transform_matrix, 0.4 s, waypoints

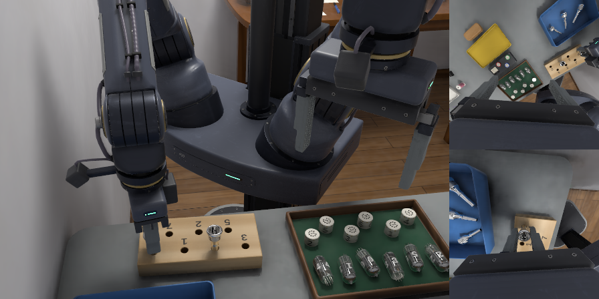R 462 89 63, 0 0 -100, -64 -76 0, 25. L 399 356 296, 0 0 -100, 0 -100 0, 110. Camera 816 463 605, -67 -45 -59, -55 83 0
right matrix: 0.765 -0.644 -0.004 0.462 -0.644 -0.765 -0.002 0.089 -0.002 0.004 -1.000 0.063; gripper: 0.025
left matrix: 1.000 -0.001 -0.002 0.399 -0.001 -1.000 -0.001 0.356 -0.002 0.001 -1.000 0.296; gripper: 0.110

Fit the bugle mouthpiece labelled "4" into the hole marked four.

right matrix: 0.765 -0.644 0.001 0.462 -0.644 -0.765 0.001 0.089 0.000 -0.002 -1.000 0.063; gripper: 0.044
left matrix: 1.000 -0.001 -0.001 0.399 -0.001 -1.000 -0.001 0.356 -0.001 0.001 -1.000 0.296
